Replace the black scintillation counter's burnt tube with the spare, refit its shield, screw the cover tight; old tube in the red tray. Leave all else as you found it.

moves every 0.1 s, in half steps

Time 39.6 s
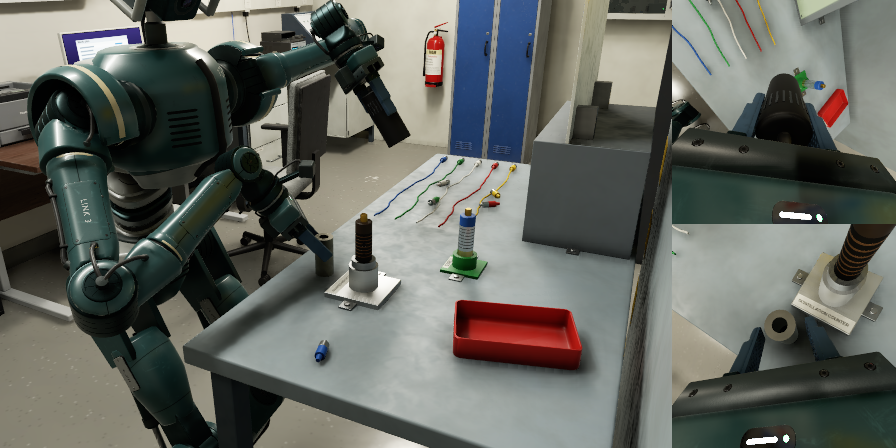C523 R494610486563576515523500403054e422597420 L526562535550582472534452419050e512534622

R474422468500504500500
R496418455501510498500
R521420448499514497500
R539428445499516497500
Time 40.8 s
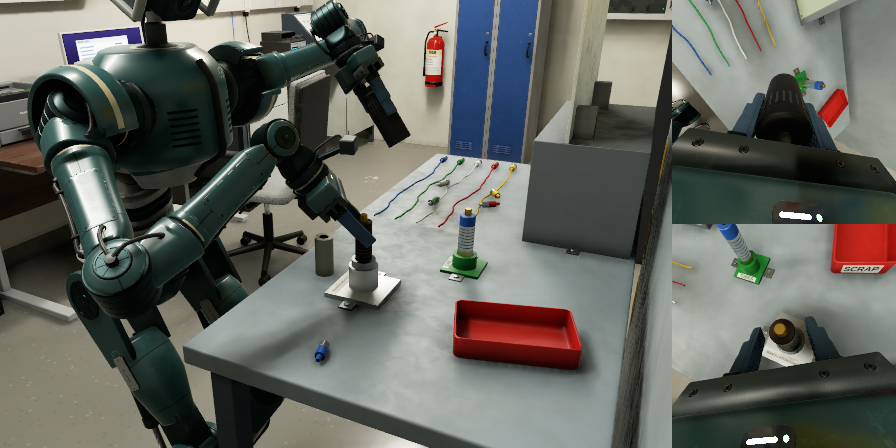C523 R515597469566575505508500400054e430589418 L526562535550582472534452419050e512534622

hold
R500502500
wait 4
R500498500
hold
hold
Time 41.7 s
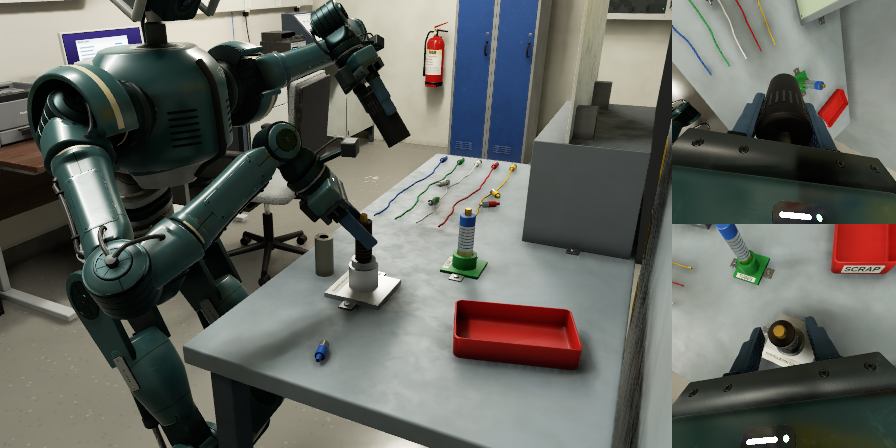C523 R515598469566575505508500400054e430589418 L526562535550582472534452419050e512534622

hold
R499498502500500500497
hold
R500498500500500500497
R500500500500500500497
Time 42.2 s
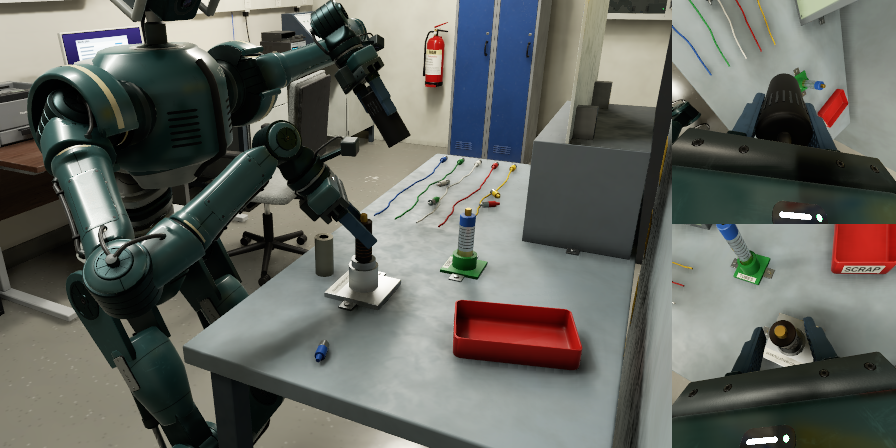C523 R515597469566575505508500400048e430589418 L526562535550582472534452419050e512534622

hold
R500500500500500500497
hold
R500500500500500500497
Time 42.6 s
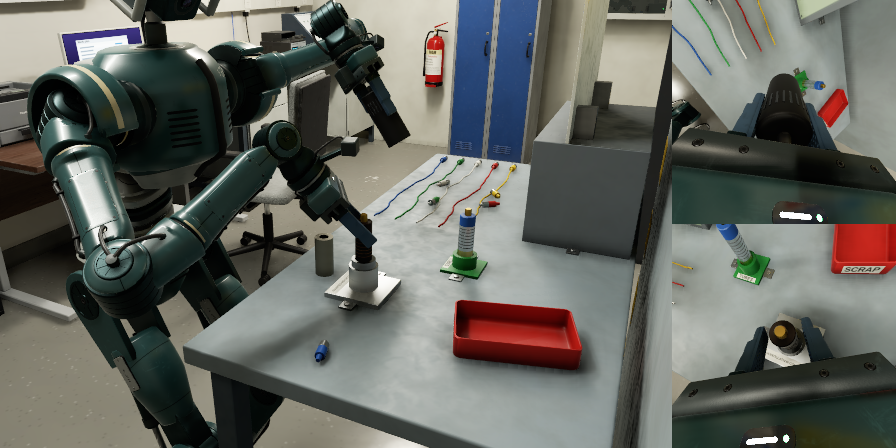C523 R515597469566575505508500400042e430589418 L526562535550582472534452419050e512534622

hold
R500500500500500500497
hold
R500500500500500500497
